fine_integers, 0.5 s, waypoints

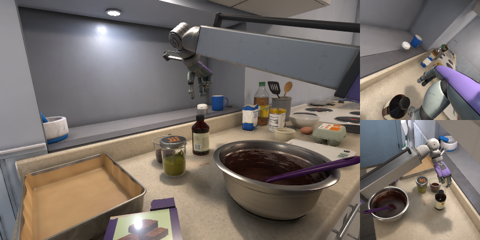R 594 587 1161, 0 0 -100, 87 -50 0, 60, tips 14 11 122, 24 85 123, 7 86 123, -9 32 78, -18 32 70. Camera -147 538 1221, 96 17 -21, 16 -99 -5
59380,58691,116117,27173,15699,-22,5971,1440,1056,12185,2409,8479,12308,658,8576,12286,-865,3150,7842,-1812,3222,7045

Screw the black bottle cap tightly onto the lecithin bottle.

done
